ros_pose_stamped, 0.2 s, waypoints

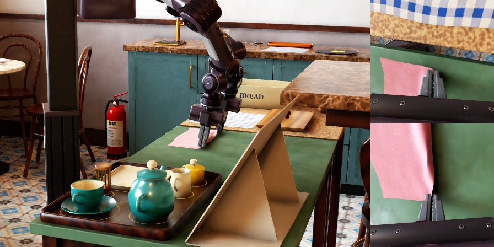R 336 -191 20, -15 9 -98, 84 -52 -18, 2. L 462 11 19, -16 10 -98, 84 -51 -19, 2. Base. Camera -216 -2091 557, 24 94 -23, 97 -25 1
right_pose: {position: {x: 0.3361, y: -0.1909, z: 0.0197}, orientation: {x: -0.869, y: -0.486, z: 0.045, w: 0.078}}
right_gripper: {position: 0.0020}
left_pose: {position: {x: 0.4617, y: 0.0115, z: 0.0190}, orientation: {x: -0.869, y: -0.486, z: 0.047, w: 0.081}}
left_gripper: {position: 0.0020}
base: {forward: 0.0000, left: 0.0000, turn_left: 0.000}

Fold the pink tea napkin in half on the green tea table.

right_pose: {position: {x: 0.3363, y: -0.1900, z: 0.0216}, orientation: {x: -0.869, y: -0.486, z: 0.044, w: 0.077}}
right_gripper: {position: 0.0170}
left_pose: {position: {x: 0.4616, y: 0.0117, z: 0.0196}, orientation: {x: -0.869, y: -0.487, z: 0.046, w: 0.081}}
left_gripper: {position: 0.0170}
base: {forward: -0.0001, left: 0.0001, turn_left: 0.000}
